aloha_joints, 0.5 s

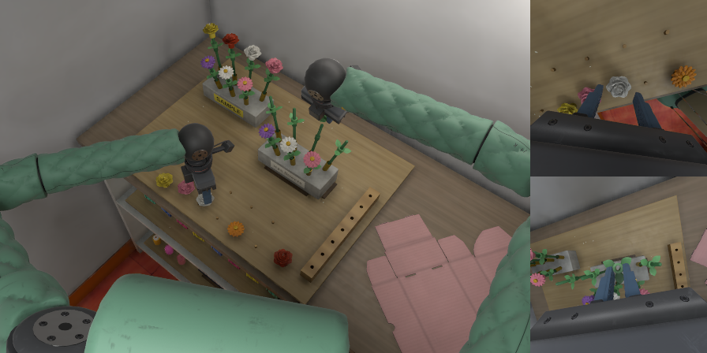R joints 87 22 -93 95 -114 81 -82, 852 52 1055, 36 -2 -93, -36 -92 -12, 16. L joints 51 60 -70 115 67 -85 2, 653 319 875, 0 0 -100, -78 -63 0, 54. Torso joints 773. Base. Camera 6 -60 2017, 54 17 -83, 31 -95 0
[0.898, 1.040, -1.216, 2.007, 1.169, -1.492, 0.031, 0.49, 1.522, 0.389, -1.630, 1.658, -1.989, 1.407, -1.429, 0.15, 0.773, 0.000, 0.000, 0.000]

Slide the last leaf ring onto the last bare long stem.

[0.877, 1.035, -1.225, 1.993, 1.147, -1.469, 0.027, 0.49, 1.498, 0.374, -1.645, 1.656, -2.008, 1.398, -1.410, 0.14, 0.773, 0.000, 0.000, 0.000]
